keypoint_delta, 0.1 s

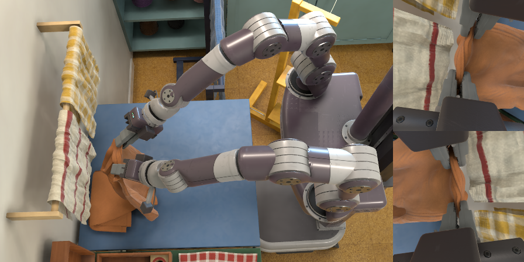R -265 1130 467, -73 60 -33, -62 -78 -2, 9. L -268 1127 382, -76 59 27, 62 79 1, 11. Base. Camera 2246, -4 91 40, 100 5 0

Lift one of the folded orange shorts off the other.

R490502500495495499501501499 L490504499495493501501500501 B500500500
